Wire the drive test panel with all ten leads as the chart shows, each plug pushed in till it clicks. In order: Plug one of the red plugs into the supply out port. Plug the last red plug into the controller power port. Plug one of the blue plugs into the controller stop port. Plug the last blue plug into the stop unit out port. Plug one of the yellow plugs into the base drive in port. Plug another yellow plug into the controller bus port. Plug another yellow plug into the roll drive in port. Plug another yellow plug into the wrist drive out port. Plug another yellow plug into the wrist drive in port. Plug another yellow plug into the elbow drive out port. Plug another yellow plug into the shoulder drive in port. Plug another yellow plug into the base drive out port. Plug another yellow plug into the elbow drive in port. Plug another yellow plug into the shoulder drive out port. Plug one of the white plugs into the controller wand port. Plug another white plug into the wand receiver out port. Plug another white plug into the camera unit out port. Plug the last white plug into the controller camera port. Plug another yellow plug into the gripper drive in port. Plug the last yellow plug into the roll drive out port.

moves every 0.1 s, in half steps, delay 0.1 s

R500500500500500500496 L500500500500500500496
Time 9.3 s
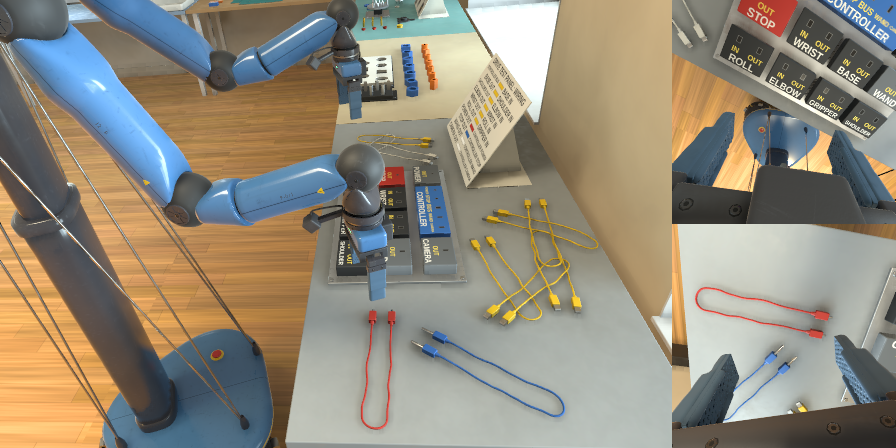C537 R500652408500600500474500596094e424612423 L497627538500600500527500404094e421593536

R500498506500498500500 L503496503500502497500
R502494513500494500500 L506492508501504490500
R506486537496482501500 L514480525500510492500
R512474568493468501500 L530466546501518499500
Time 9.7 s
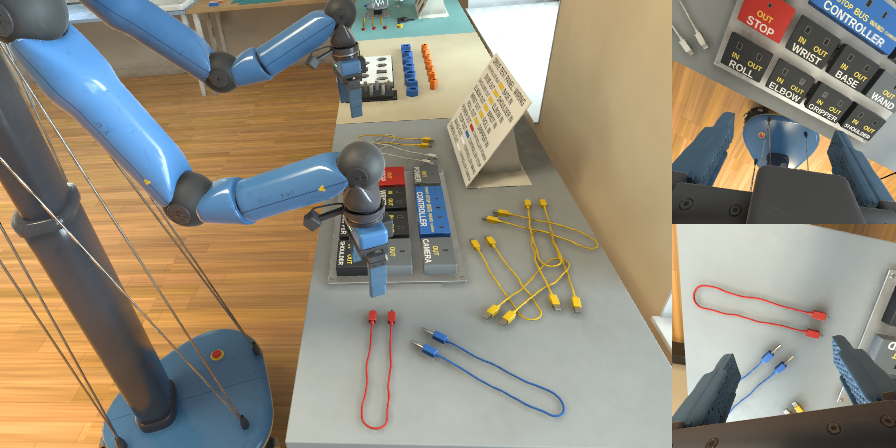C537 R501652410500600500470500595090e424612423 L498626539504600500524499403090e421594536

R515468588492460500500 L542454563501522507500
R518466596490456499500 L547452569499526516500
R519466600491454497500 L549450570499526518500
R520464606491450494500 L543450565500526511500
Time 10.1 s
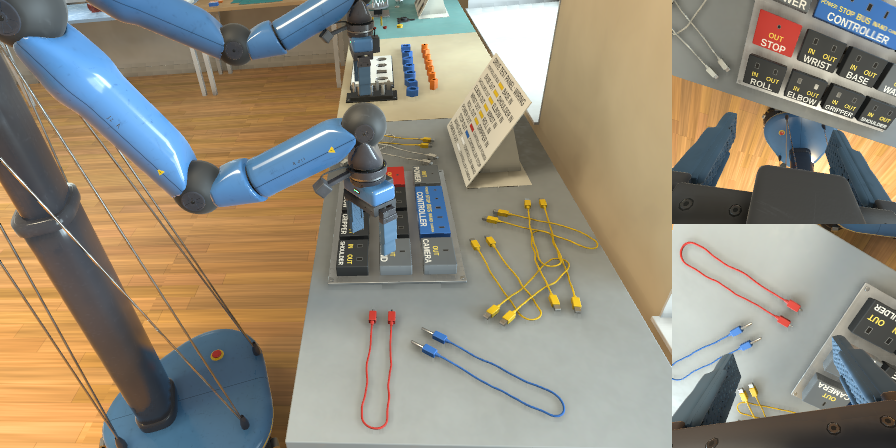C537 R505644429501600492441507581090e427610431 L508616553496600500506500400090e431580543

R520460612490446493500 L536454555500522506500
R518456616489444494500 L524468538500514503500
R518456619489444494500 L512482520500508500500
R520456620487442499500
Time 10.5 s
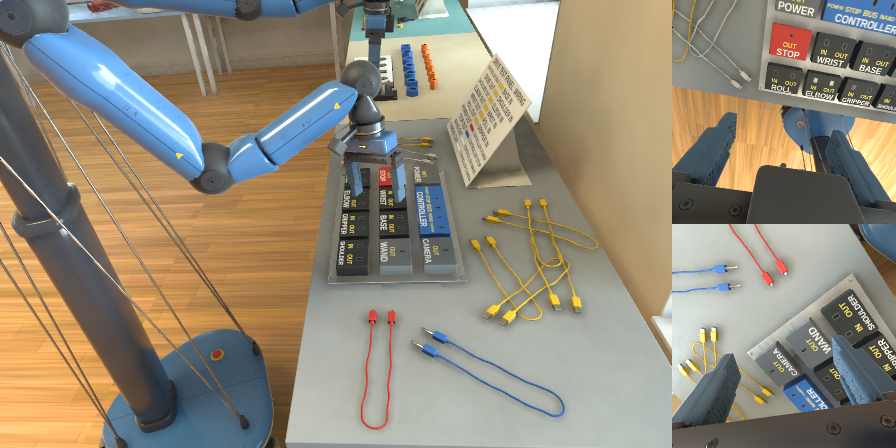C537 R509636455510599486414516549090e431607442 L515607563491600500492500400090e441557549

R521458621486442503500
R523458623483444509500
R523458620480446512500
R521458613480452514500
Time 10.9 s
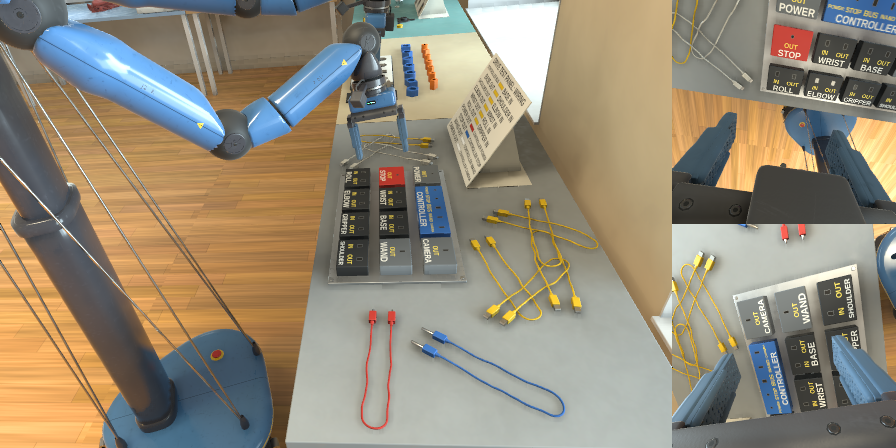C537 R515626482513597479401515505090e438598457 L515607564492600501491500400090e442555550

R518460607482456519500
R517462600483456514500
R514466592487458507500
R511474566493468501500
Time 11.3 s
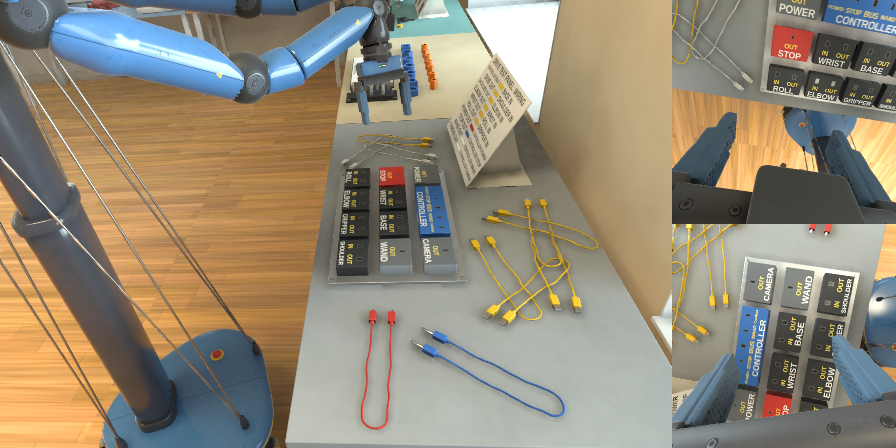C537 R519618505511595470405501469090e448578475 L516607564492600501491500400090e442555550

R507486535497482500500
R503496511
R501498501
hold
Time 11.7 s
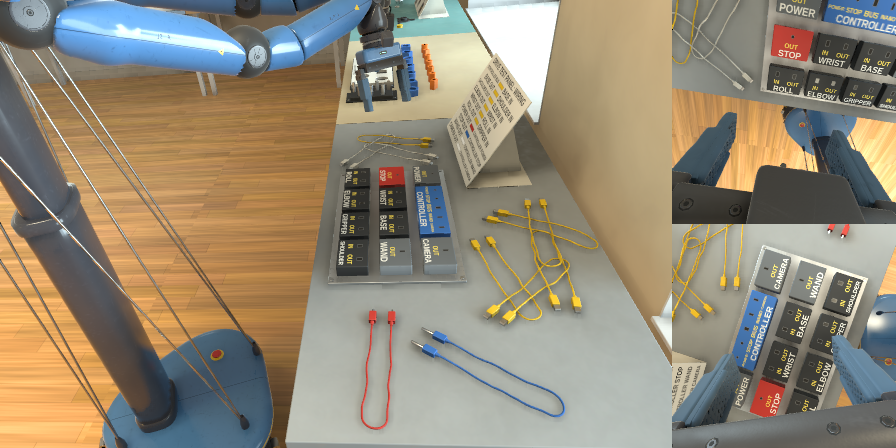C537 R520615513514594468409500458090e449568482 L515607564492600500491500400090e442555550

hold
hold
B501500499
B503499498
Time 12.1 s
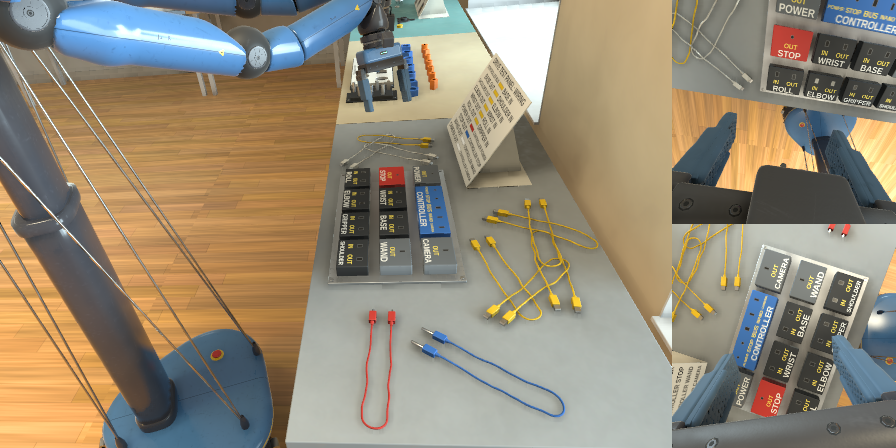C537 R520615513514594469409500458090e449568482 L515607564492600501491500400090e442555550

B505498496
B508498494
B511497493
B513496491
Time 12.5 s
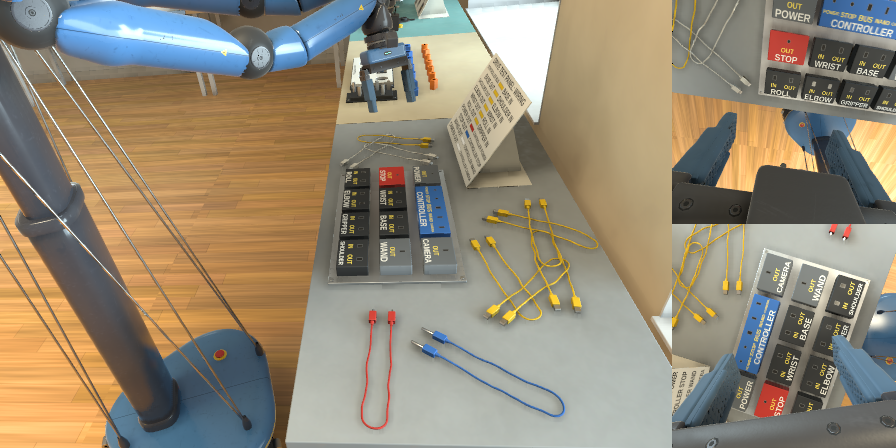C537 R523615510514594469408500460090e452568481 L519607561492600501490500401090e445555549

B515495489
B517495487
B519494486
B521494485
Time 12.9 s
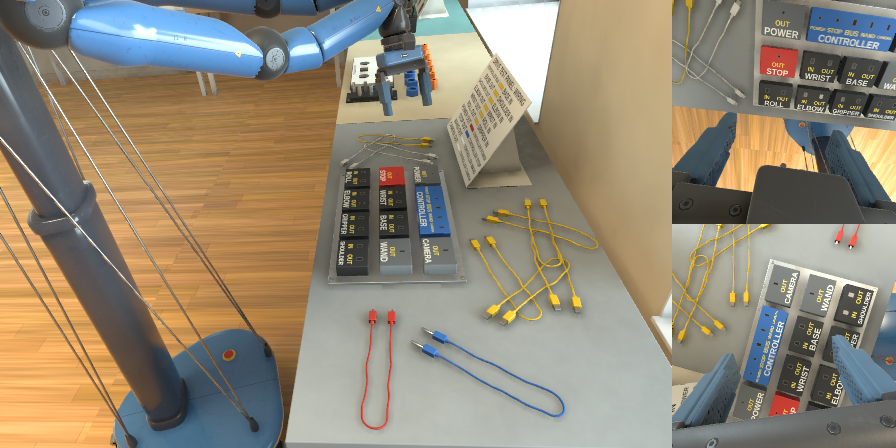C537 R532615504513594468407500463090e459568477 L530607555492600501486500401090e454555545

B523493484
B524492483
B525492482
B526492481
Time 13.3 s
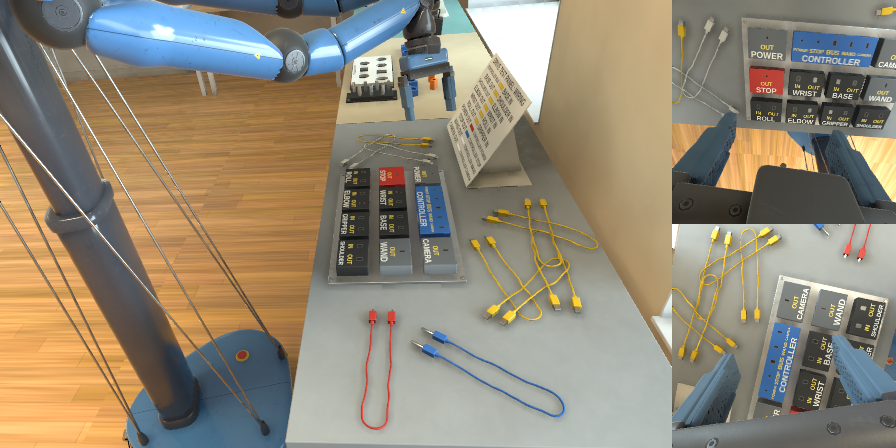C537 R544615494511594467405500468090e469568471 L544607545492600501481500402090e468555539

B527492480
B527491480
B527491480
B528491480
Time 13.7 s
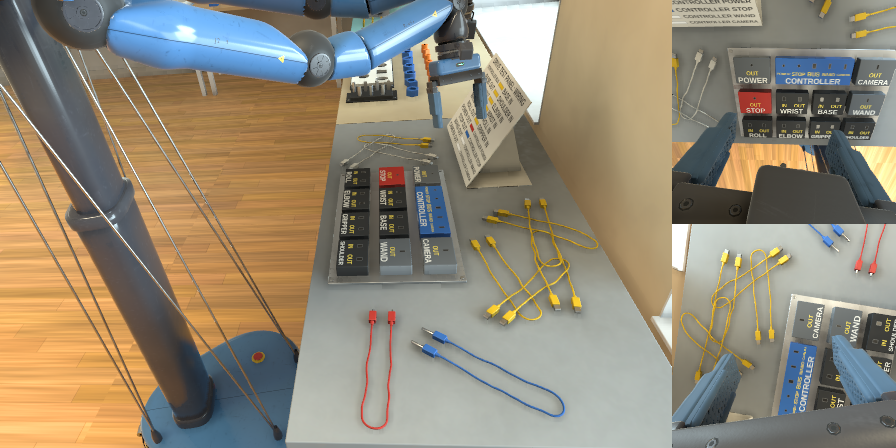C537 R557615481509594467403500474090e481568463 L561607533492600502475500403090e484555532

B528492479
B527492480
B526492481
B526492481
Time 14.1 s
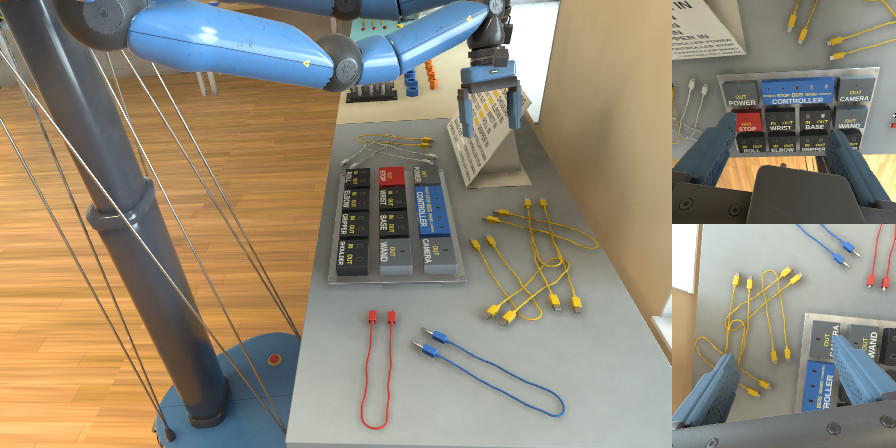C537 R570615468507594466402500480090e493568455 L577607519492600502469500405090e500555523

B525492482
B523493483
B521493484
B520494485
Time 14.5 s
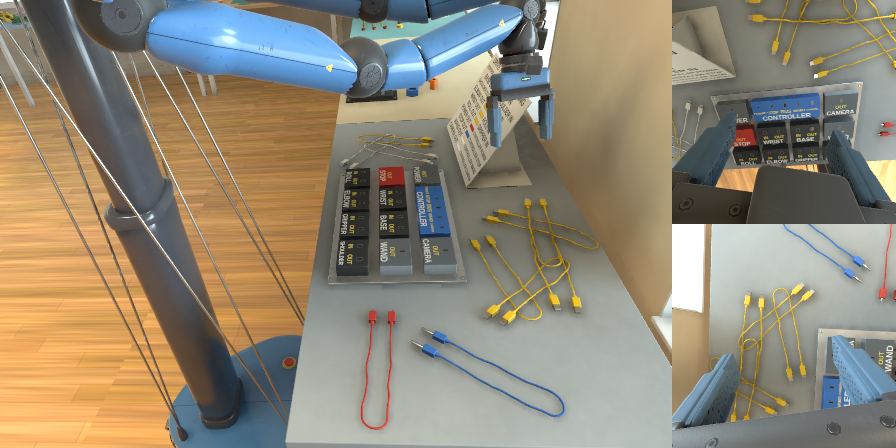C537 R581615455505594466401500485090e503568446 L590607505492600503464500407090e514555514

B519494487
B517495488
B514496490
B511497492
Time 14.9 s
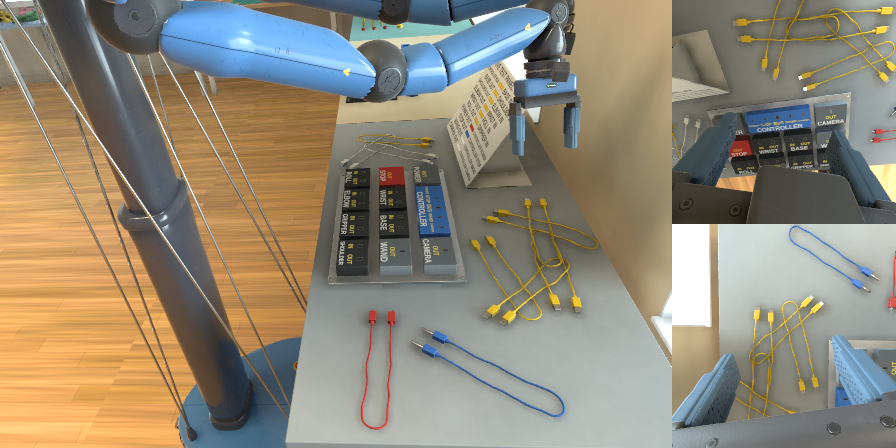C537 R588615445504594466401500489090e510568439 L599607495492600503460500408090e524555506

B509497493
B507498495
B504499497
hold
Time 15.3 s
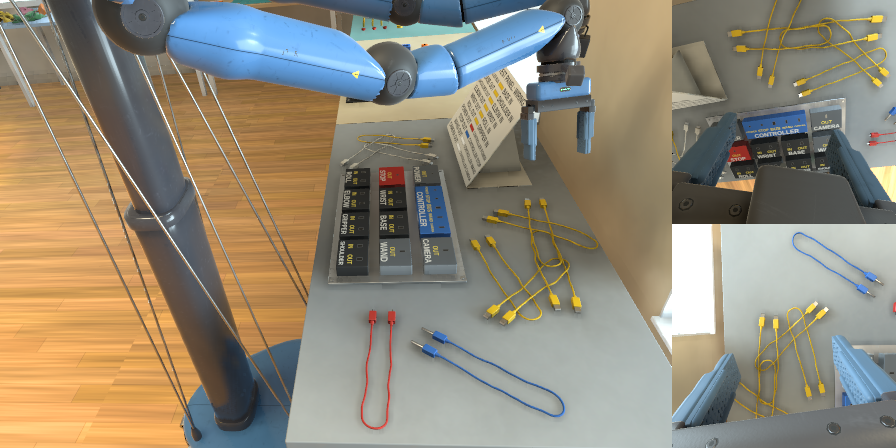C537 R591615441503594466400500491090e514568436 L603607491492600503458500409090e529555502

hold
hold
R499500501 L499500501
R500508500e500508500 L500508500e500508500
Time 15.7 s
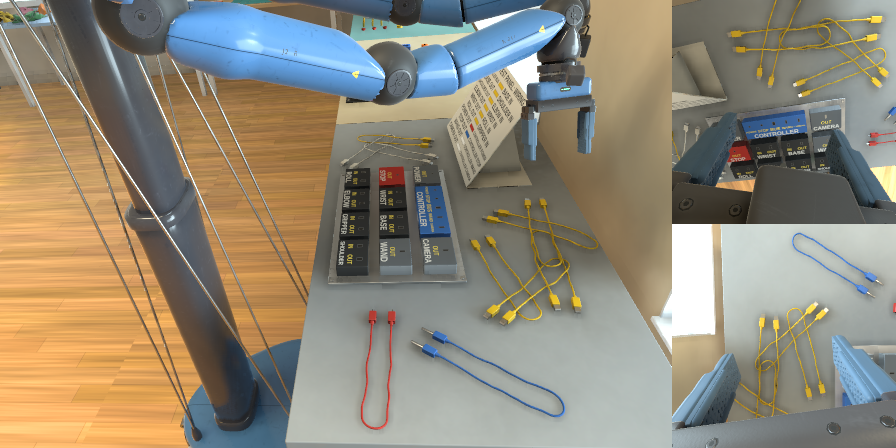C537 R591615441503594466400500491090e514568436 L603607491492600503458500409090e529555502

R500518500e500520500 L501518499e500520500
R500528497e500530500 L499528499e500530500
R501536499e500534500 L500534500e500534500
R500544500e500540500 L500544500e500540500
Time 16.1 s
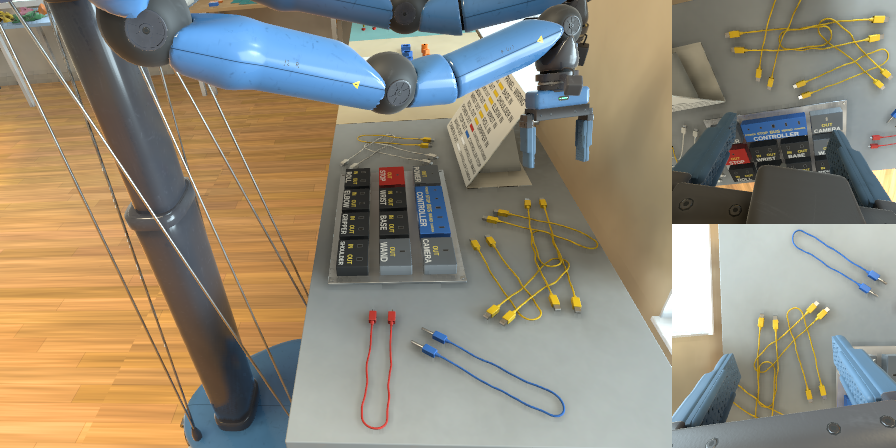C537 R591620441503594466400500491090e514572436 L603612491492600503458500409090e529559502

R499550501e500544500 L500550500e500544500
R499548501e500544500 L497548500e500544500
R499540501e500542500 L500540500e500542500
R499540499e500542500 L500542500e500542500
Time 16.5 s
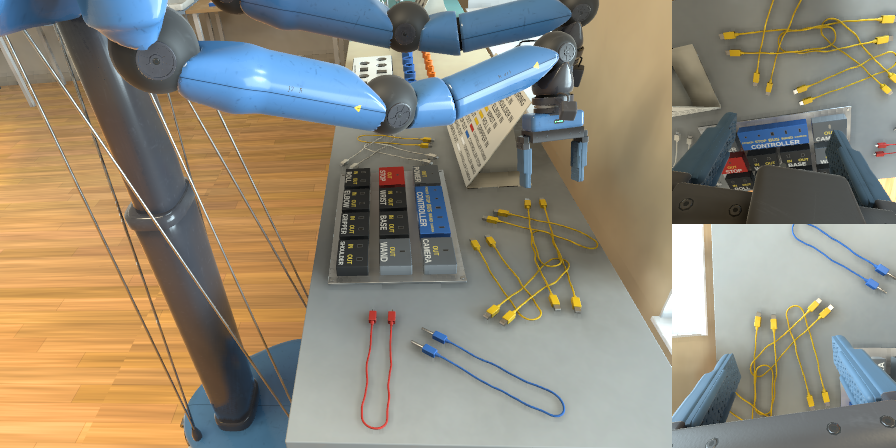C537 R591631441503594466400500491090e514581436 L603623491492600503458500409090e529569502

R499538499e500542500 L499538499e500540500
R500538500e500540500 L499538499e500540500
R500542500e500540500 L500540500e500540500
R500540500e500540500 L499540501e500540500
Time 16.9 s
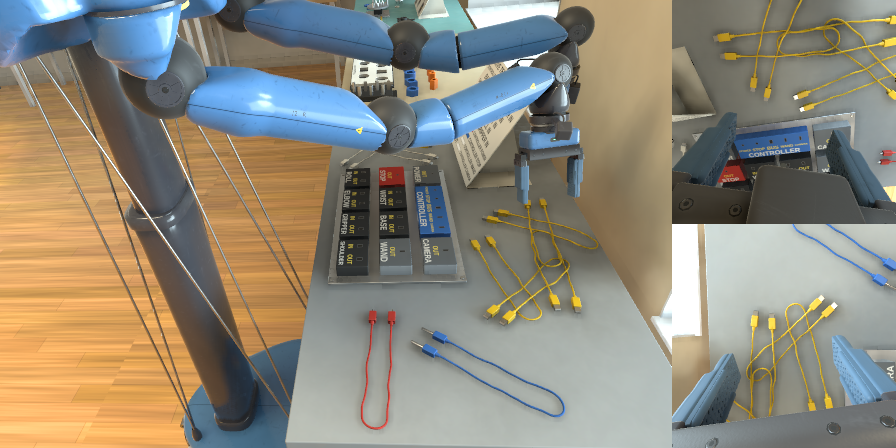C537 R591640441503594466400500491090e514590436 L603632490492600503458500409090e529578502

R500538500e500540500 L499538501e500540500
R499536501e500540500 L500538500e500540500
R497538500e500542500 L500538500e500540500
R499540499e500542500 L500540500e500540500
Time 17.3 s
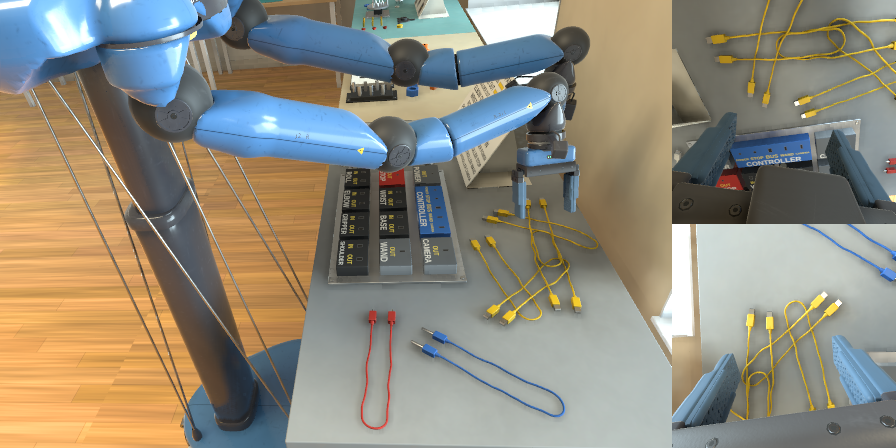C537 R591649441503594466400500491090e514599436 L604641491492600503458500409090e529587502

R500542500e500540500 L499540499e500542500
R500540500e500540500 L499538499e500542500
R500540500e500540500 L499540501e500542500
R500536500e500540500 L499538501e500540500
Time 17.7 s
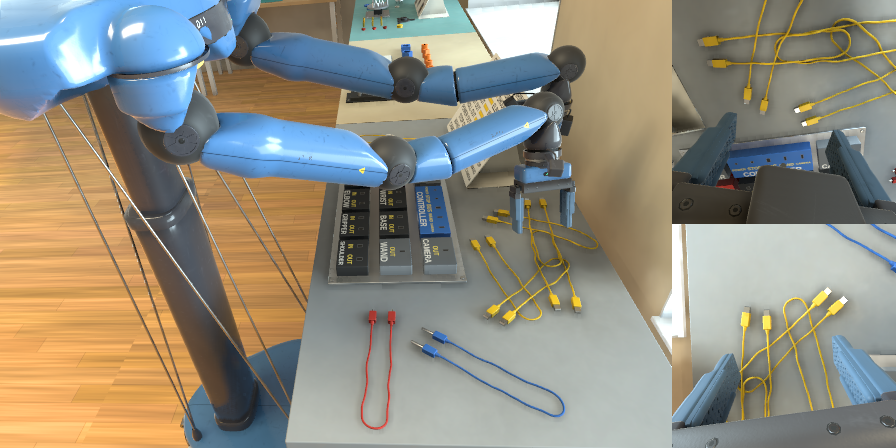C537 R591658441503594466400500491090e514608436 L603650490492600503458500409090e529596502

R500538500e500540500 L500538500e500540500
R499540499e500542500 L500540500e500540500
R497540500e500542500 L500540500e500540500
R500534500e500540500 L500534500e500540500
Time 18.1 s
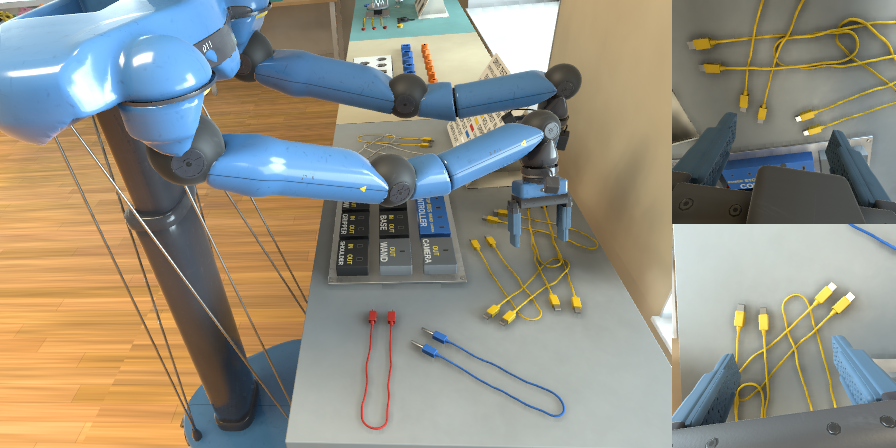C537 R591669441503594466400500491090e514620436 L603661491492600503458500409090e529607502

R500526500e501536501 L499524499e500536500
R500514500e500524500 L499514499e500524500
L500506500
R497500500
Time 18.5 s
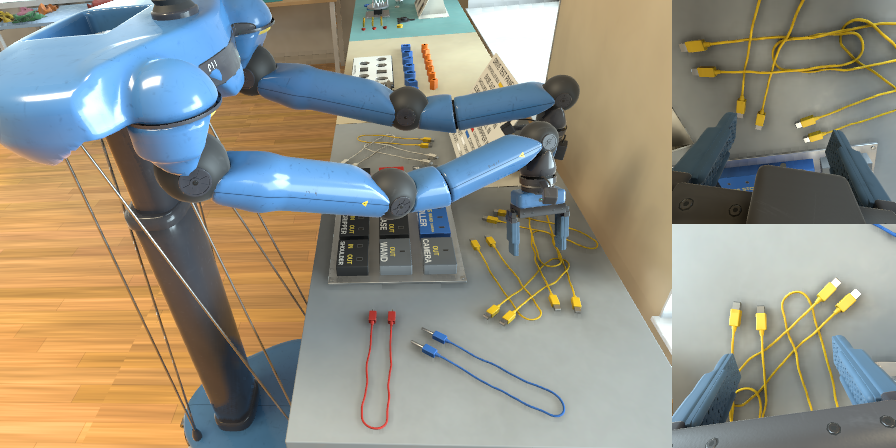C537 R591672441503594466400500491090e514625436 L604664491492600503458500409090e529613502

hold
hold
hold
R500502500500500500460 L500500500500500500460
R500500500500500500460 L497500500500500500460
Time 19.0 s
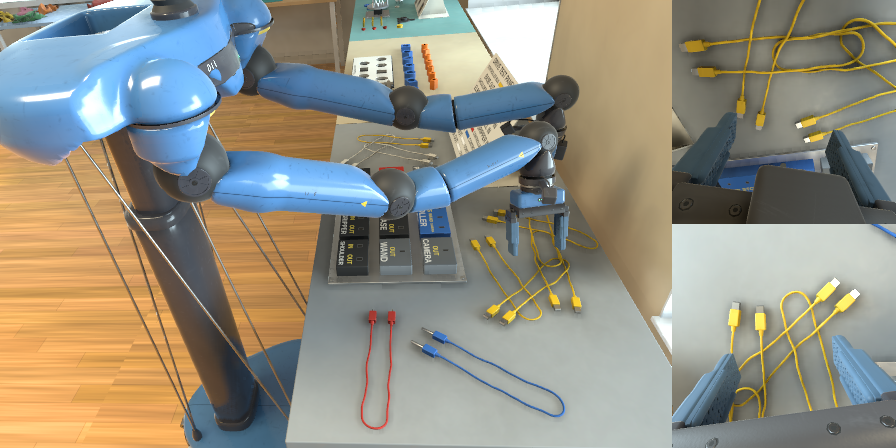C537 R591672441503594466400500491090e514625436 L604664491492600503458500409090e529612502

R500500500500500500460 L497500500500500500460
L500500500500500500460
R500500500500500500460 L500498500500500500460
R500498500500500500464 L500500500500500500469
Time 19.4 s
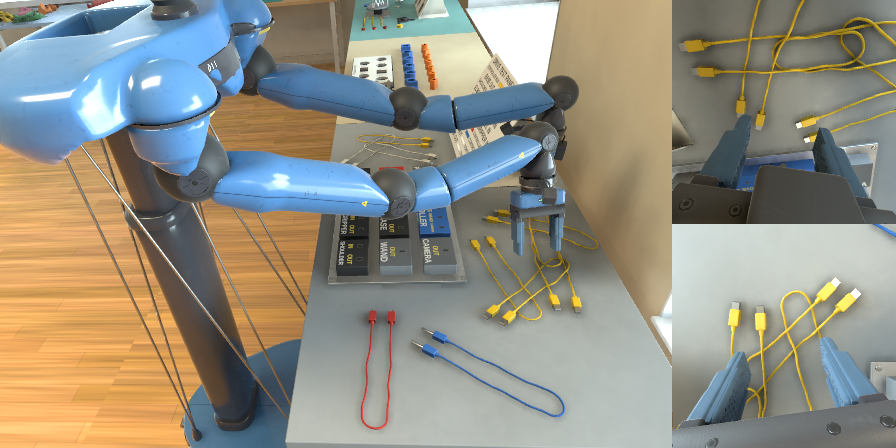C537 R591673441503594466400500491061e514625436 L603665491492600503458500409056e529612502

L500500500
hold
hold
hold
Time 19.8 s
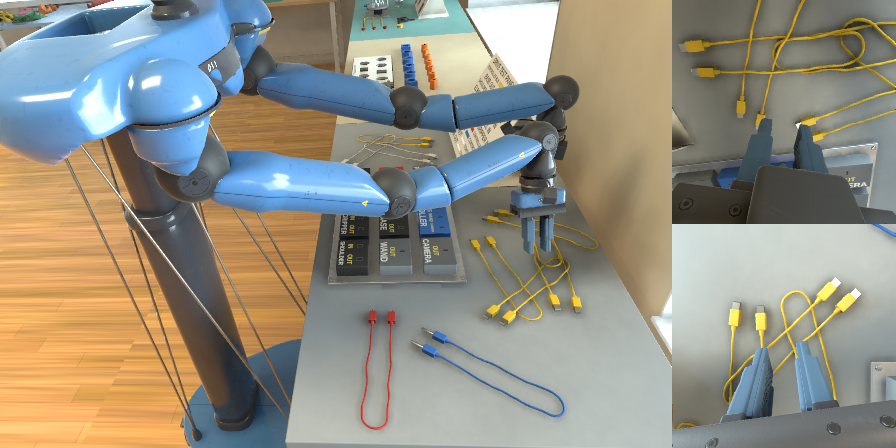C537 R591672441503594466400500491025e514625436 L604664491492600503458500409025e529612502

R499498496501504499505 L496496504503504500505
R496496490504508499500 L492494509506510497500
R496492484506514497500 L489490511508516489500
R494490480507518496500 L487488516510522482500
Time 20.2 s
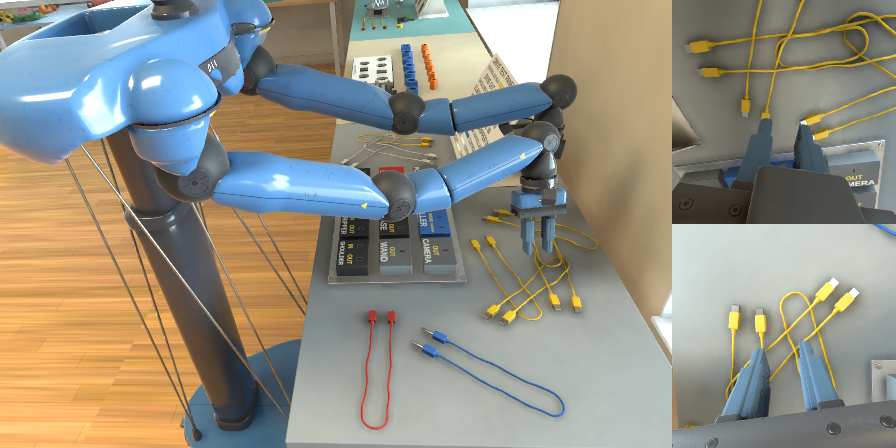C537 R591672440502595468400501496030e514626435 L603663492495600506454503411025e528615502

R494488480507518496500 L485486519511524480500
R494488480508520497500 L485486519512522479500
R495488476511522491500 L482484519515526479500
R493482465518528479500 L475482523527536481500
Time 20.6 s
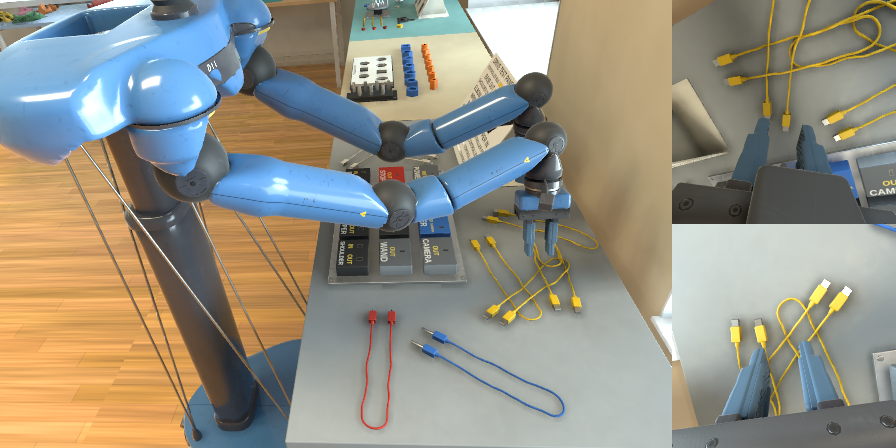C537 R590669435501596473401505511030e514629431 L599660496513598514441519422030e521632502

R490476456522536469500 L469478526538542484500
R485474449526542464500 L463476520544546490500
R485470444535552464500 L458478512551550499500
R485468438541560470500 L452484501557550511500
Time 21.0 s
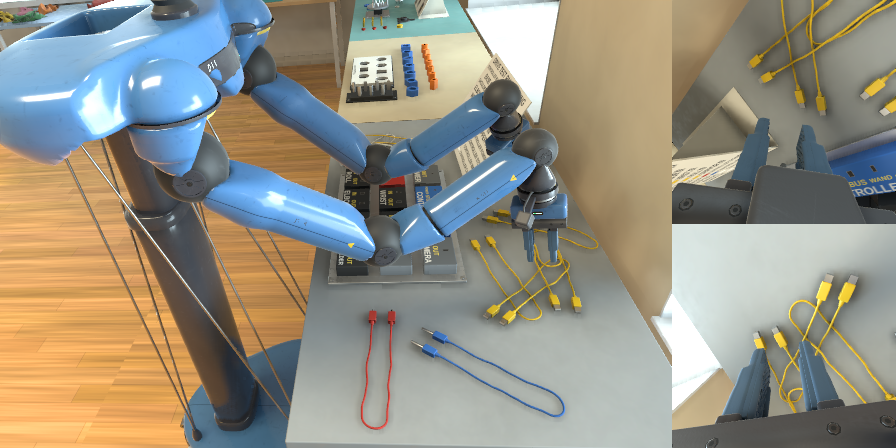C537 R587664425520597489412523542030e507642422 L592655501531589534423544455030e511646499

R487468439542562477500 L450494479558546518500
R487470442545562483500 L449506455554542522500
R487472445549560490500 L447518431551538525500
R485472449549560495500 L445528410548534525500
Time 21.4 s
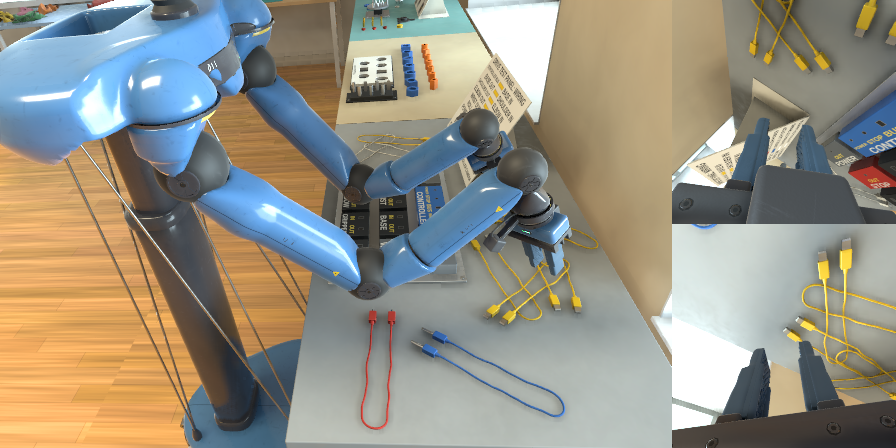C537 R584657412536593508447514584030e500651410 L581655494536574556409542504030e500654492

R487476453551558502500 L444538392547532524500
R487478459552556506500 L445542385545528519500
R487480465552556512500 L451542387540526514500
R488482469554554516500 L461536406531524508500
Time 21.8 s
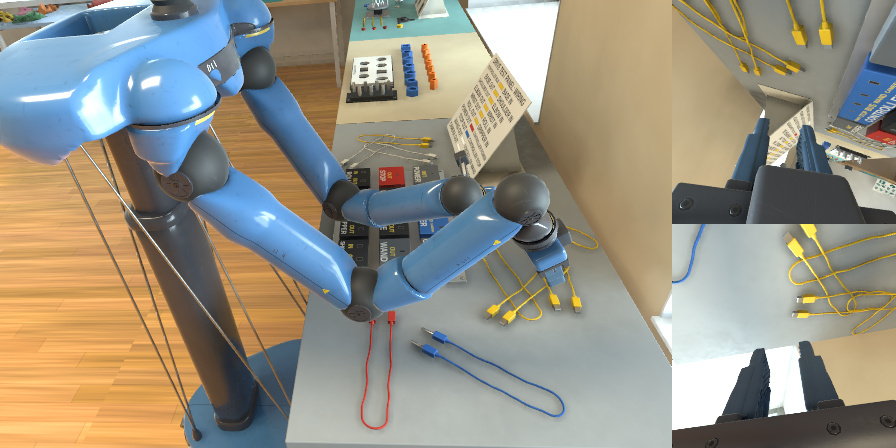C537 R581651402542587526489476596030e497653399 L569664471541557571409519537030e489657480

R488484475553550521500 L475524442518516504500
R487486479551548525500 L488512475507506501500
R489488486550546529500 L499504493
R490492490548544531500 L501500499500500500500
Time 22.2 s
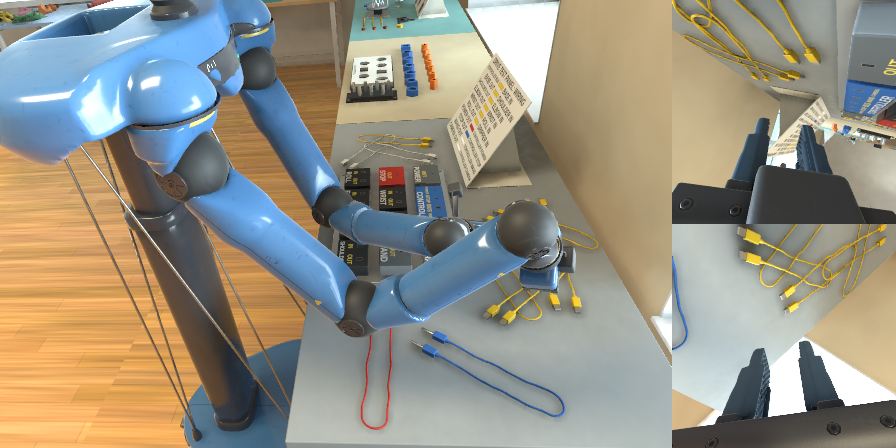C537 R578648396542580544531442576030e496653390 L564668459547549574413511548030e483657473

R490494493547540535500
R489496497546538536500
R489498503543536539500
R489502506541534541500
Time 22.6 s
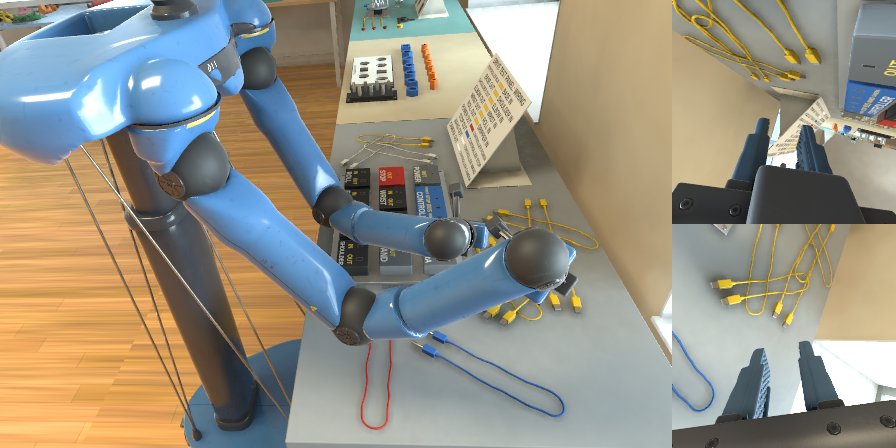C537 R576647395537572559566435538030e494653386 L564668459547549574413511548030e483656473

R490502510537530542500
R489504514536528543500 L499500501
R490506518534526545500
R490508521532524545500
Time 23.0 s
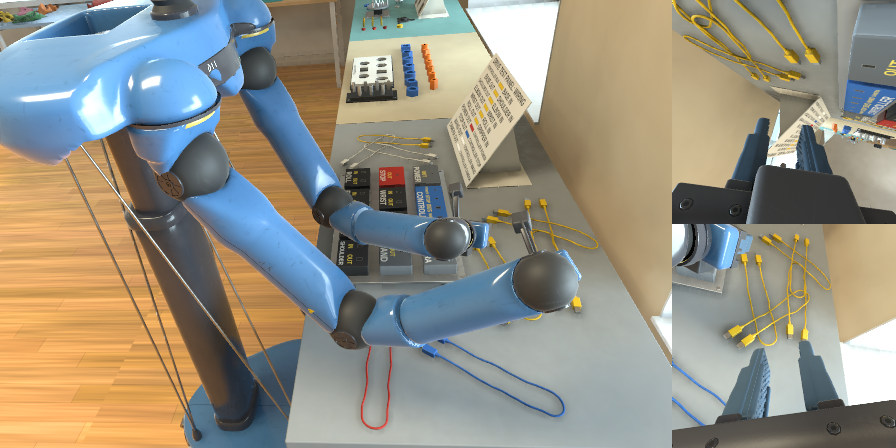C537 R573648398530564571589455503030e494653384 L564668459547549574413511548030e483657473

R490508521530522544500
R490508521529520542500
R492508520526520536500
R495506517520518525500
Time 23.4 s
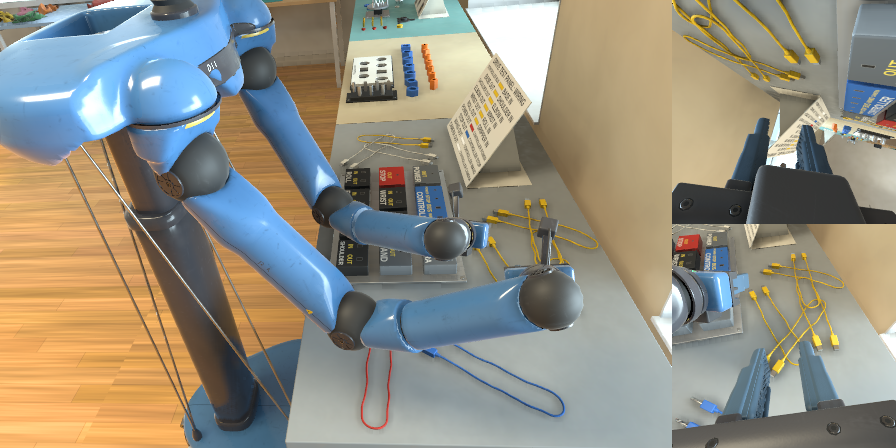C537 R572650403523555580597488480030e493653384 L564668459547549574413511548030e483657473

R496504510511512514500
R497502506506506506500
R499500501
hold
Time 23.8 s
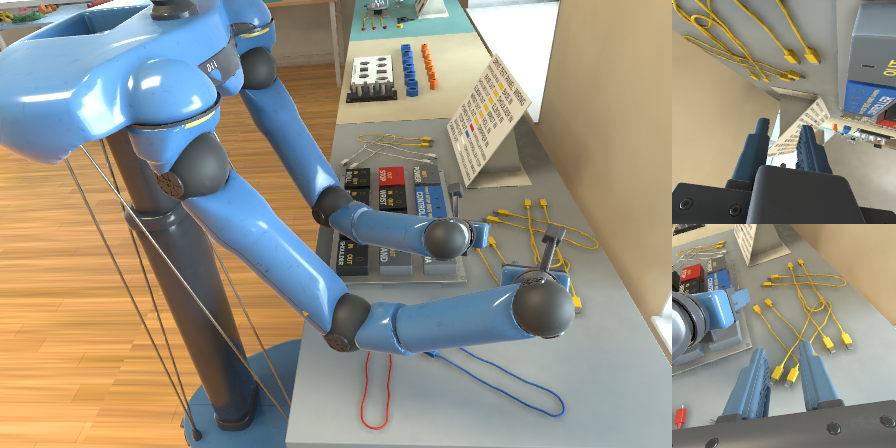C537 R571651405525550583596500472030e490656385 L564668459547549574413511547030e483657473

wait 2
B499499499
B495497498
B489492496
B482488494
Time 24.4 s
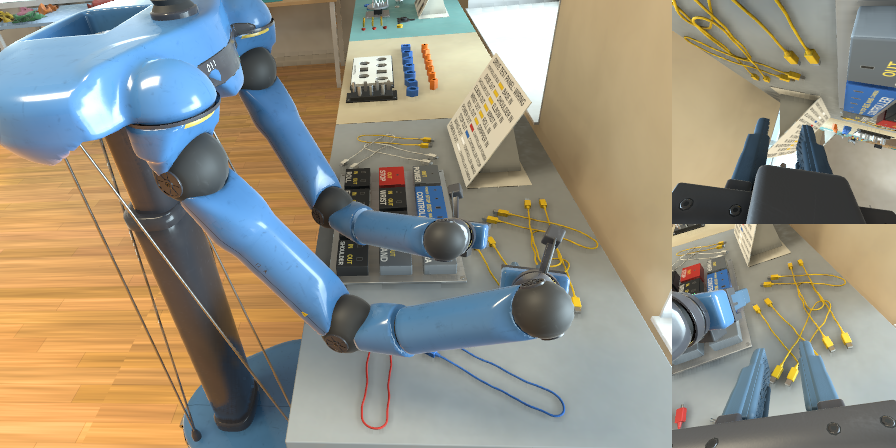C537 R570651403525550583596500471030e488656383 L563669458547549573413511548030e481657471

B475484491
B469480489
B464477487
B461475486
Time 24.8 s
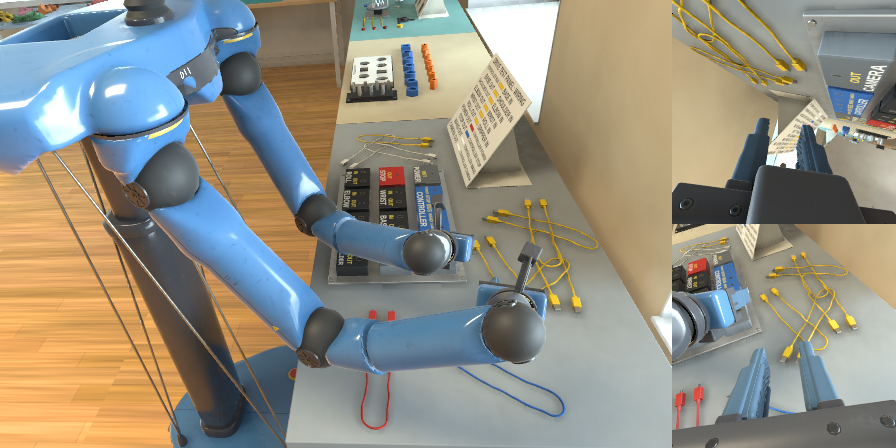C537 R558651394527550582595500469030e476656376 L552668449549549572414511550030e472657465

B458473485
B456471484
B455471483
B456471484
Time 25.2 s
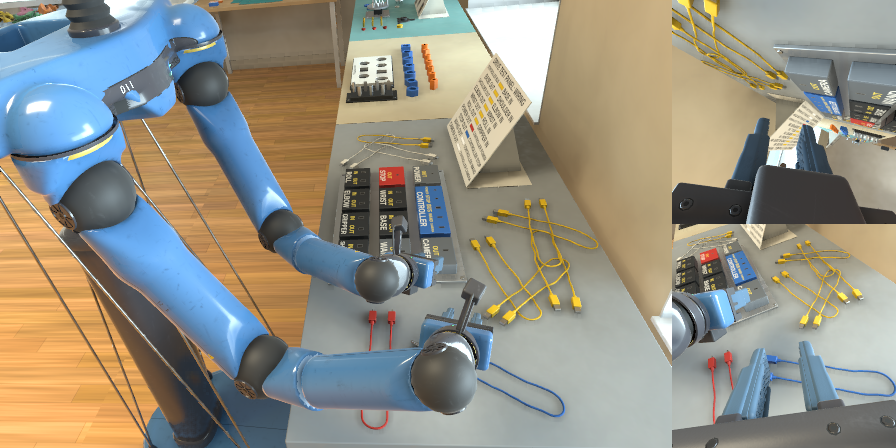C537 R534651377531550581594500465030e452656363 L531668432552549570417511554030e452657452

B457472484
B459474485
B462476486
B466478488
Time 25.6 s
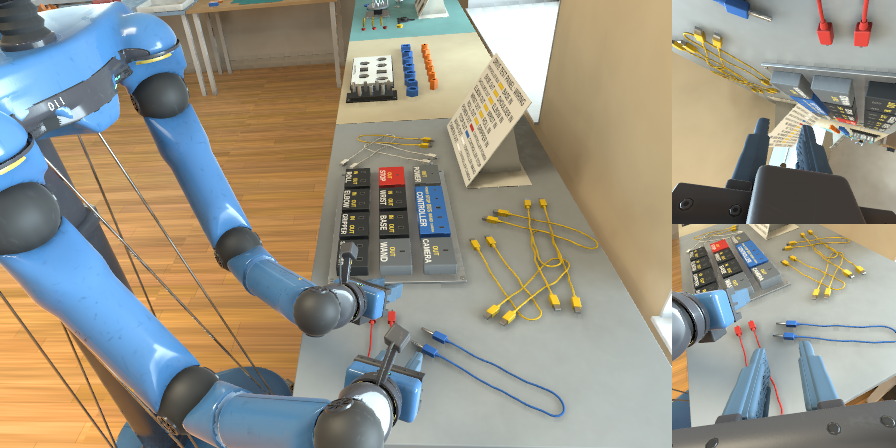C537 R509651360535550579592500460030e427656351 L509668415555549567419511558030e431657439

B472481489
B478485491
B484489494
B490494497
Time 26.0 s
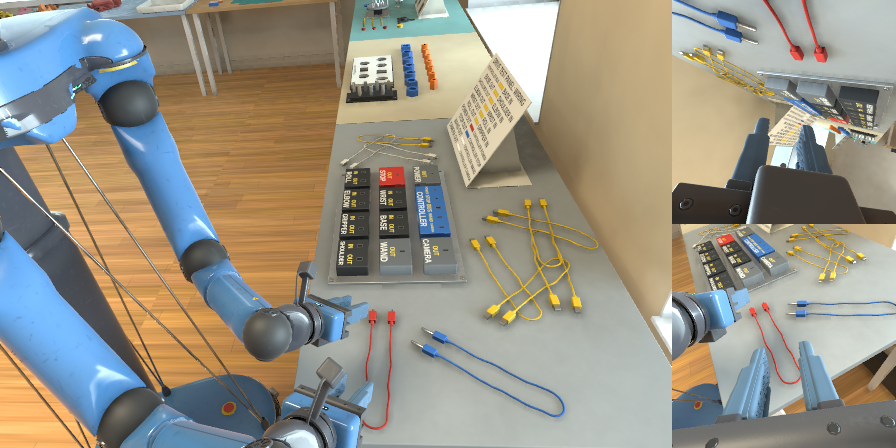C537 R492650349538550578590499457030e410656343 L493668405558549565421512561030e417657431

hold
hold
hold
hold
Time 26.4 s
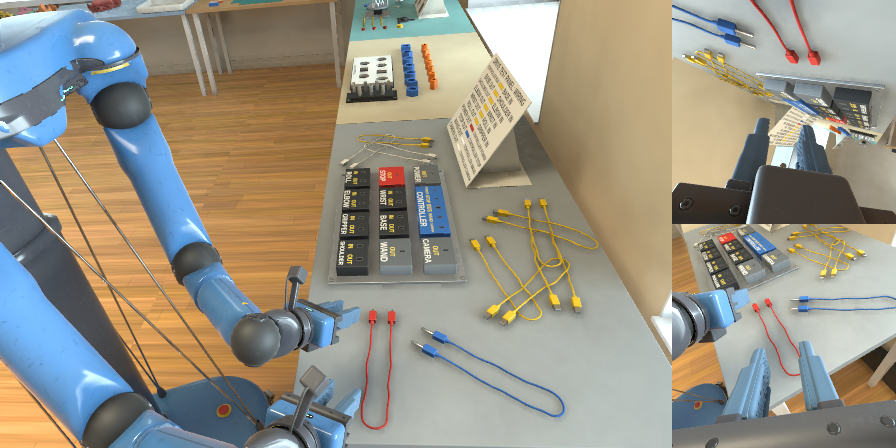C537 R489651348538550578590499456030e406656342 L491668403558549565422511561030e414657430

hold
hold
hold
hold
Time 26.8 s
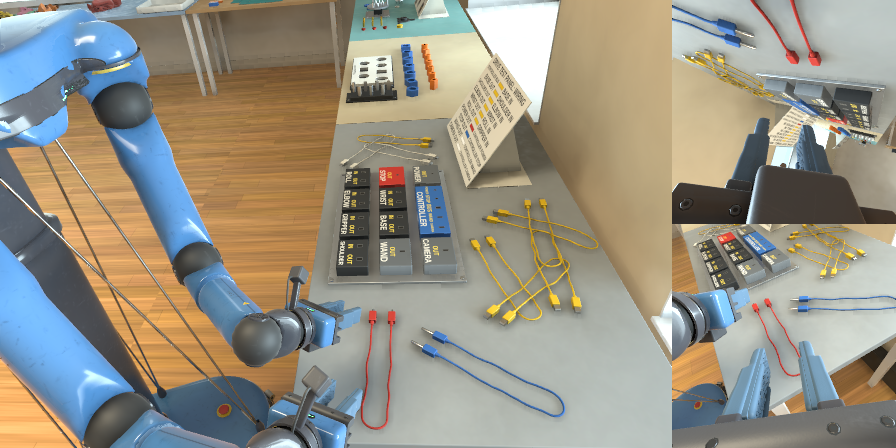C537 R489651348538550578590500456030e406656342 L491668403558549565422511561030e414657430

L503508506501498501500
L506520514501494501500
L512546531503488506500
L519572546504482510500
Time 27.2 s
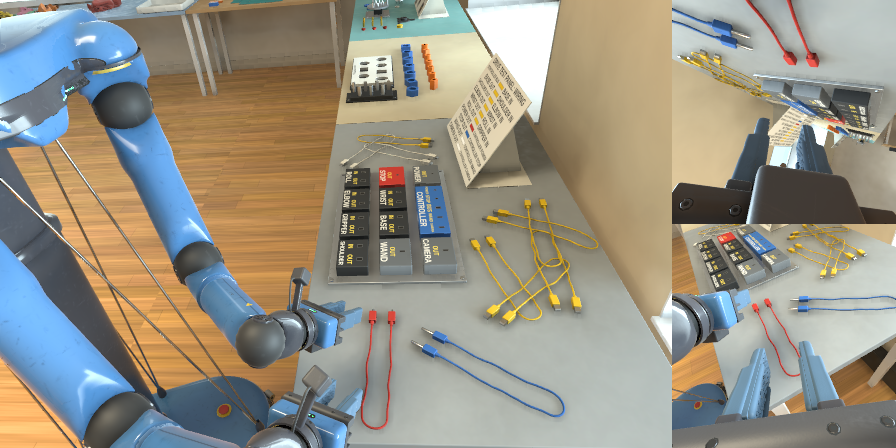C537 R489651348538550578590500456030e406656342 L492670405556549567420511560030e415657431

L525584555506478511500
L523580551504478510500
L515556537501484507500
L507526518501492504500
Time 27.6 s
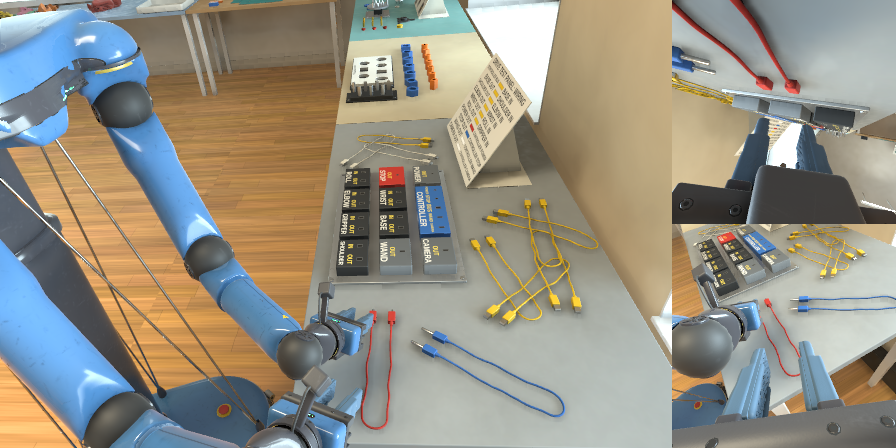C537 R489651348538550578590500456030e406656342 L497688416541550576412502547030e421654432

L501510507
hold
hold
hold
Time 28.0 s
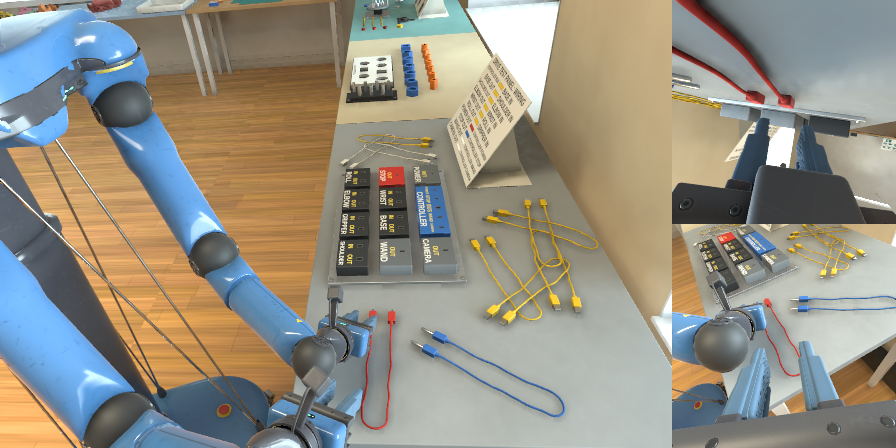C537 R489651348538550578590500456030e406656342 L497691418538550578410500543030e423653432

L506504511
L513510527499502501500
L520520542
L523528551500502500500
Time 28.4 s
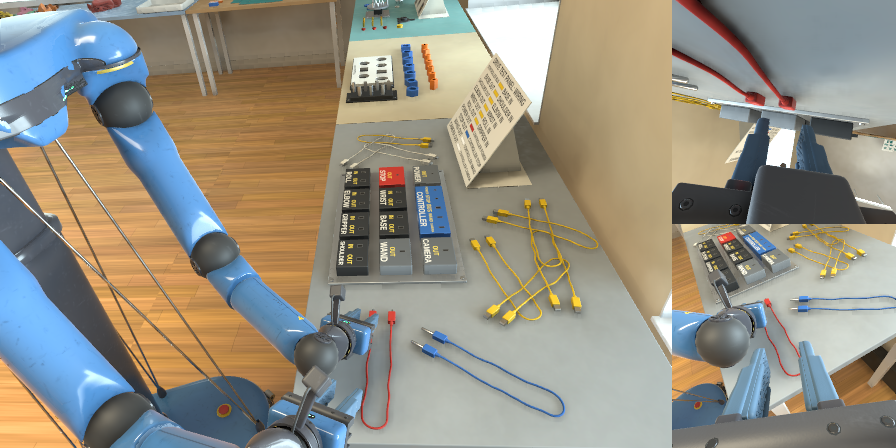C537 R489651348538550578590500456030e406656342 L499693421538550578410500544030e423654434

L519530538
L509524520
L503512506
L500504500
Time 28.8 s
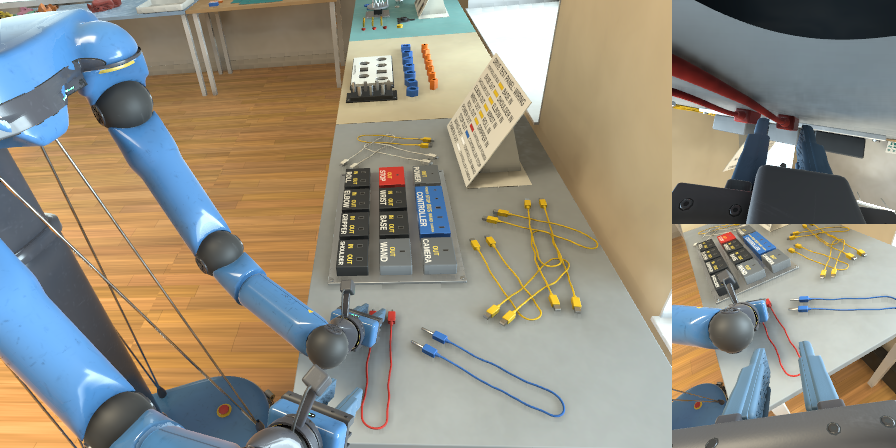C537 R489651348538550578590500456030e406656342 L503699429538550577411500545030e424657438

hold
L499500501500500500470
hold
hold
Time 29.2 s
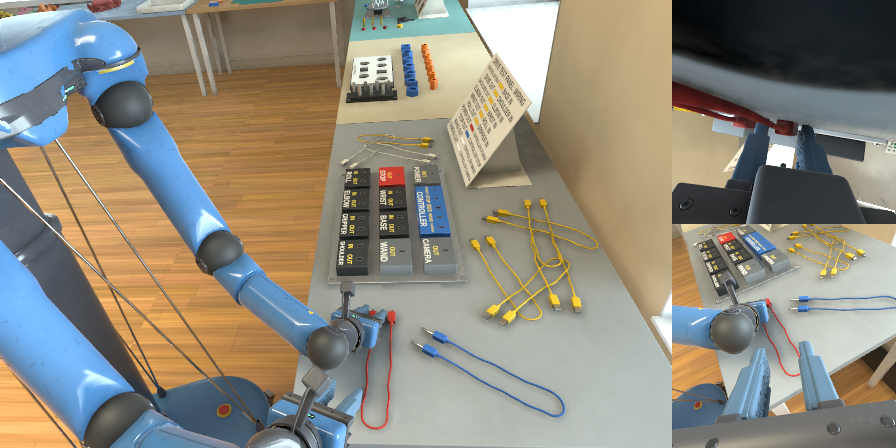C537 R489651348538550578590500456030e406656342 L503699429538550577411500545030e424657439

hold
hold
hold
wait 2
L500482500
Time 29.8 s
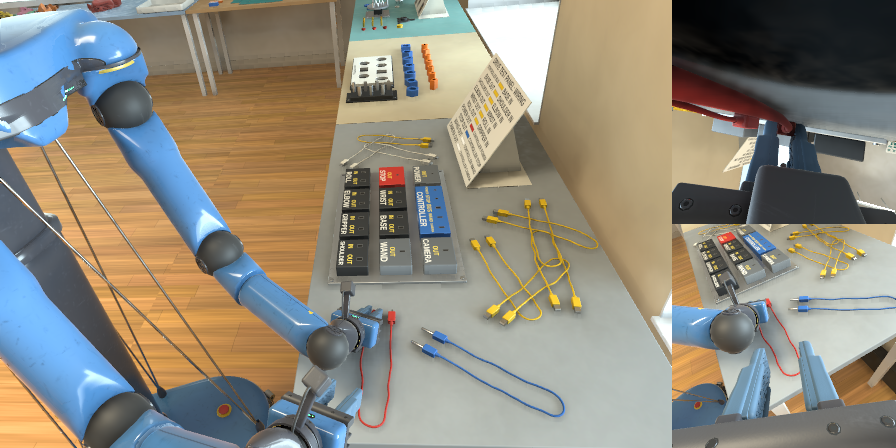C537 R489651348538550578590500456030e406656342 L503699429538550577411500545015e424657439

L500462500
L496438499494502500500
R500500503 L491422497489502500500
R502504510 L483442495477504500500
